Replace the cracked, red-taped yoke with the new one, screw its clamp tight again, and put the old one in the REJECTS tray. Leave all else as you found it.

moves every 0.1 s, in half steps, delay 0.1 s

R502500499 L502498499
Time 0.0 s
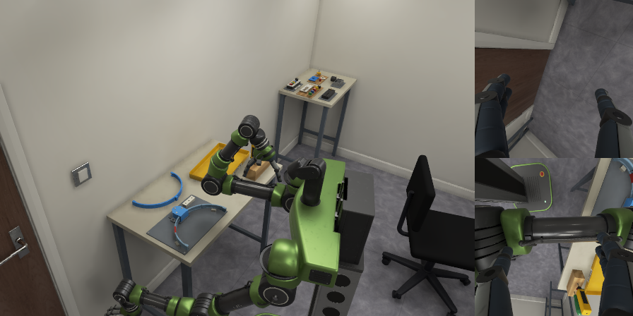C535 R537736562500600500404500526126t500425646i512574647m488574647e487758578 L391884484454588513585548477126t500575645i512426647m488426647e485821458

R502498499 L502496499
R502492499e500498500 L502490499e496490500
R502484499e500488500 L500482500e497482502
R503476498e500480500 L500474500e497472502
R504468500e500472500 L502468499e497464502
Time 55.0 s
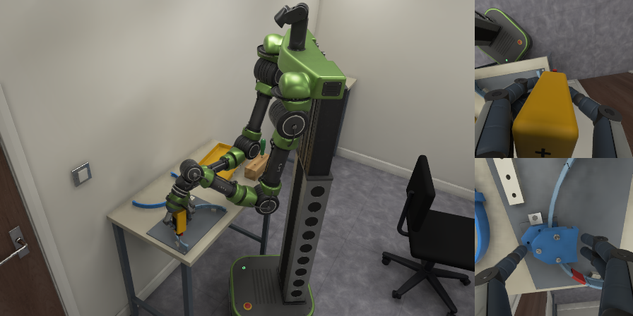C535 R448805579500600500581500441084t500449646i512549647m488549647e523744630 L455761512500600500427500432035t500524643i512472646m488472647e540749540

hold
R502500502
hold
hold
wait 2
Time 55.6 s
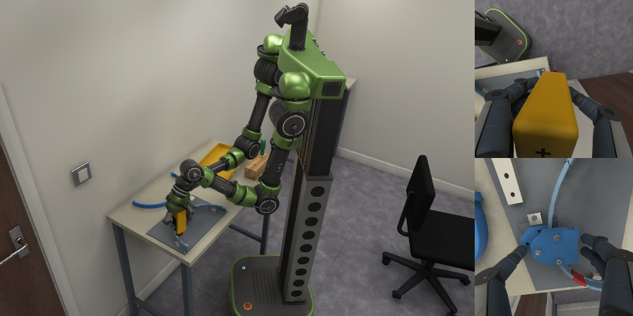C535 R448806579500600500581500441083t500449646i512549647m488549647e523744630 L455761512500600500427500432035t500524643i512472646m488472647e540749540

hold
Rt500504500i500496500m500496500
hold
Rt500504500i500496500m500496500
Rt500504500i500496500m500496500
Rt500504500i500496500m500496500
Rt500504500i500495500m500495500
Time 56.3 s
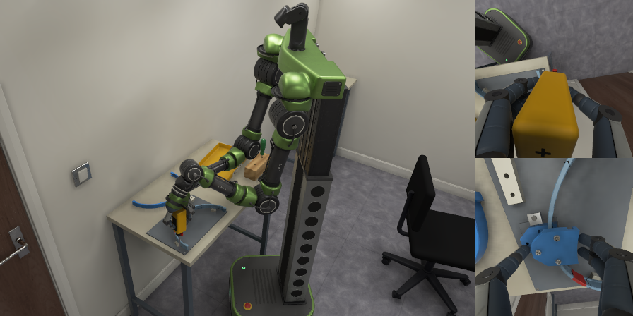C535 R448806579500600500581500441074t500454646i512544647m488545647e523744630 L455761512500600500427500432035t500524643i512472646m488472647e540749540

Rt500505500i500495500m500495500
R501498504t500505500i500495500m500495500
R501488504t500505500i500495500m500495500
R504478501t500503499i500497499m500497499
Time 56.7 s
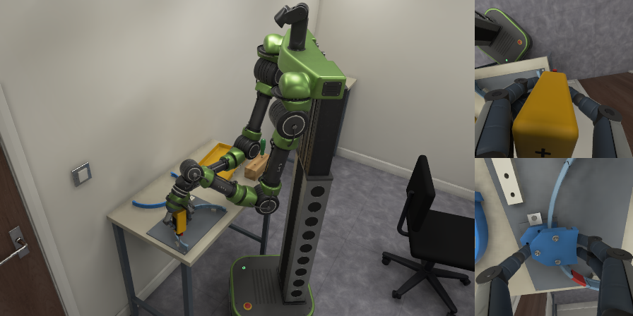C535 R448806579500600500581500441066t500458646i512541647m488541647e523744630 L455761512500600500427500432035t500524643i512472646m488472647e540749540

R515466493t500510499i500493499m500492499
R531462481500496500500t500516497i500488498m500488498
R553470464500494500500t500517497i500487498m500487498
R573486449500492500500t500518497i500485498m500485498
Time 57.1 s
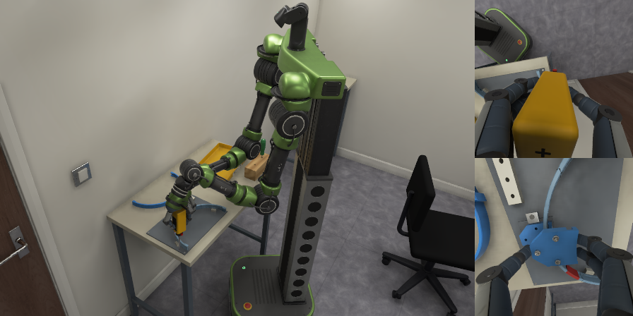C535 R451800577500600500581500442063t500460645i512540647m488540647e524744630 L455761512500600500427500432035t500524643i512472646m488472647e540749540

R583508441500490500500
R580528444500490500500
R557544461
R531552481
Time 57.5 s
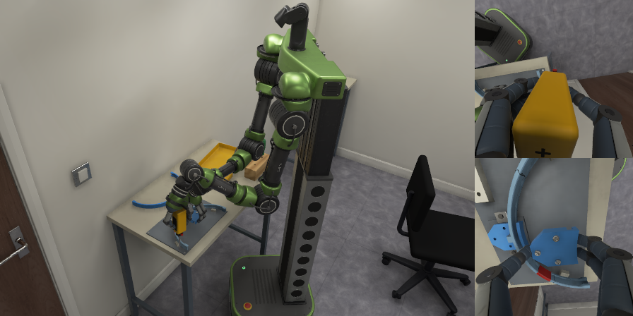C535 R464802567499600500584500446063t500460645i512540647m488540647e528745628 L455761512500600500427500432035t500524643i512472646m488472647e540749540

R511540495
R504524501
hold
hold
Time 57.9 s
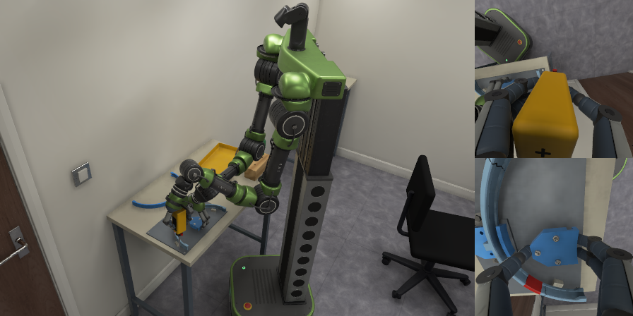C535 R466809565500600500585500447063t500460645i512540647m488540647e529745627 L454761512500600500427500432035t500524643i512472646m488472647e540749540

hold
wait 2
R500508502
R502518502
R502522502
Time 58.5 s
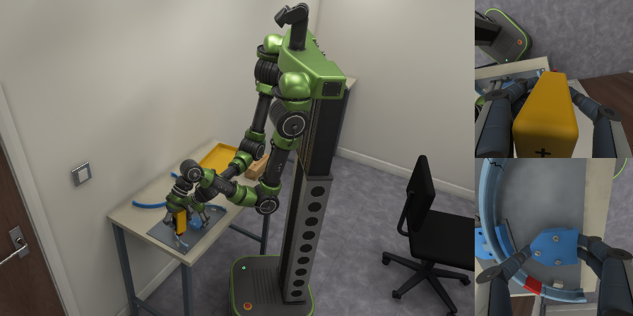C535 R466809565500600500585500447063t500460645i512540647m488540647e529745627 L455761512500600500427500432035t500524643i512472646m488472647e540749540

R502522502
R502518502
R502516502
R502510502
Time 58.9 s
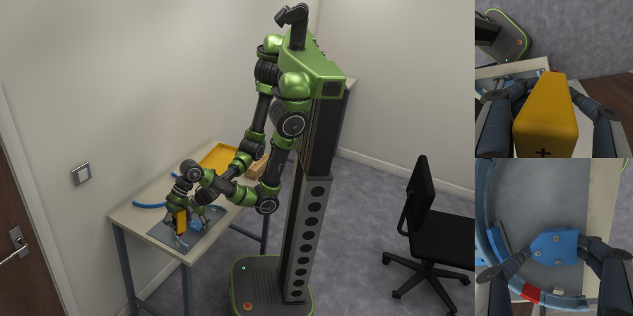C535 R466814565500600500585500447063t500460645i512540647m488540647e529744627 L455761512500600500427500432035t500524643i512472646m488472647e540749540

hold
hold
hold
Rt500509499i500492499m500492499
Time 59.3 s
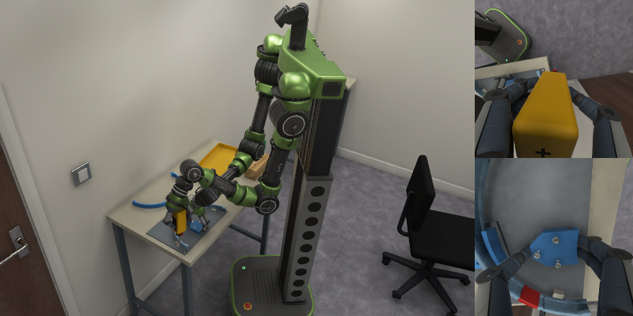C535 R466815565500600500585500447063t500460645i512540647m488540647e529744627 L455761512500600500427500432035t500524643i512472646m488472647e540749540

Rt500501500i500499500m500499500
Rt500498500i500502500m500502500
Rt500497500i500503500m500503500
Rt500497500i500504500m500504500
Rt500494500i500506500m500506500
Ri500504500m500504500
hold
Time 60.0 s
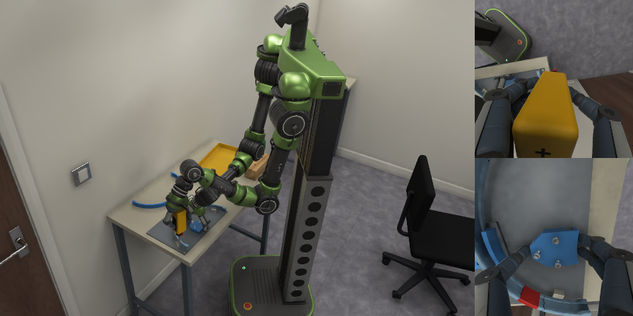C535 R466815565500600500585500447074t500454645i512545647m488546647e529744627 L455761512500600500427500432035t500524643i512472646m488472647e540749540

Ri500501500
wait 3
R502478502
R501454504
R501424512500506500500
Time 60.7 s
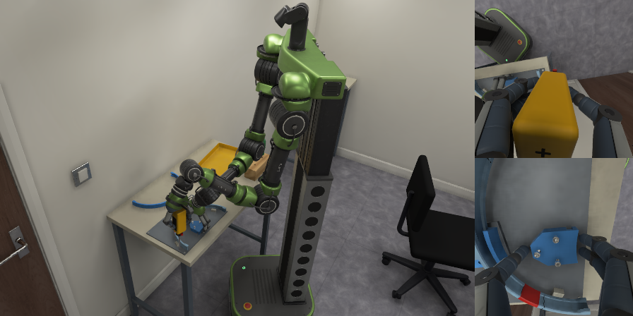C535 R466813565500600500585500447078t500452645i512547647m488546647e529744627 L455761512500600500427500432035t500524643i512472646m488472647e540749540

R498410527500514500500
R497428550500526500500
R495458569500536500500
R494484583502544498500
